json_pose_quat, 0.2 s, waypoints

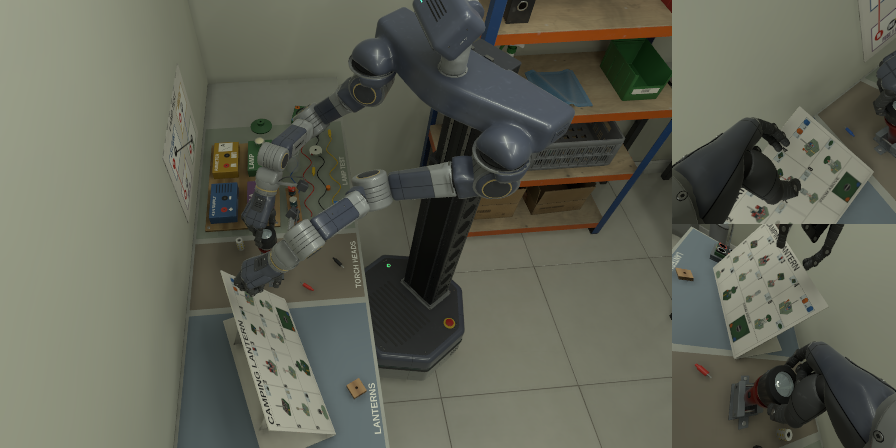R 487 -190 190, 0 0 -100, 91 42 0, 34, tips 15 14 124, 15 81 125, 7 45 63, -10 42 57, -22 42 51. L 614 -6 298, 0 0 -100, -79 61 0, 50, tips 15 -14 124, 24 -79 125, 6 -80 126, -10 -40 66, -21 -39 59. Base. Camera 871 578 1379, -38 -45 -81, -77 64 0
{"right": {"position": [0.487, -0.190, 0.190], "rotation": [0.003, -0.540, -0.842, 0.000], "gripper": 0.034, "thumb": [0.015, 0.014, 0.124], "index": [0.015, 0.081, 0.125], "middle": [0.007, 0.045, 0.063], "ring": [-0.010, 0.042, 0.057], "little": [-0.022, 0.042, 0.051]}, "left": {"position": [0.614, -0.006, 0.298], "rotation": [0.000, 0.439, -0.899, -0.001], "gripper": 0.050, "thumb": [0.015, -0.014, 0.124], "index": [0.024, -0.079, 0.125], "middle": [0.006, -0.080, 0.126], "ring": [-0.010, -0.040, 0.066], "little": [-0.021, -0.039, 0.059]}, "base": [0.000, 0.000, 0.000]}

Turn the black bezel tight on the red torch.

{"right": {"position": [0.487, -0.189, 0.190], "rotation": [0.004, -0.719, -0.695, 0.004], "gripper": 0.019, "thumb": [0.017, 0.032, 0.122], "index": [0.017, 0.062, 0.123], "middle": [0.007, 0.044, 0.063], "ring": [-0.011, 0.042, 0.057]}, "left": {"position": [0.615, -0.006, 0.298], "middle": [0.006, -0.080, 0.125], "little": [-0.021, -0.040, 0.059]}}
